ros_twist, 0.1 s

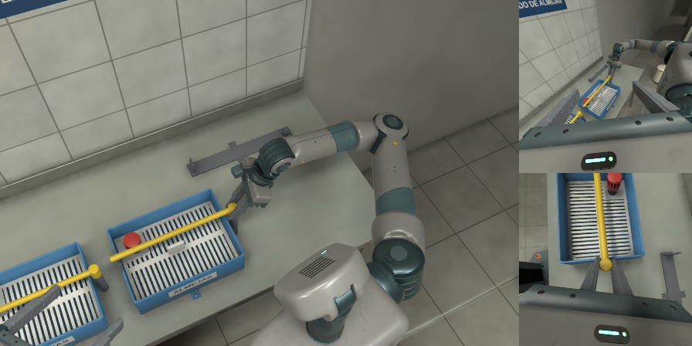R 508 -95 135, 17 42 -89, 92 -39 0, 25. L 318 347 508, 40 -80 -44, -89 -46 4, 128. Base. Camera -115 301 1454, 43 -34 -84, -59 -81 2

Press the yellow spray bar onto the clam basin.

right_twist: {linear: {x: 0.003, y: -0.002, z: -0.009}, angular: {x: 0.00, y: 0.00, z: 0.00}}
right_gripper: {position: 0.001}
left_twist: {linear: {x: 0.000, y: 0.000, z: 0.000}, angular: {x: 0.00, y: 0.00, z: 0.00}}
left_gripper: {position: 0.128}
cmd_vel: {linear: {x: 0.000, y: 0.000}, angular: {z: 0.00}}
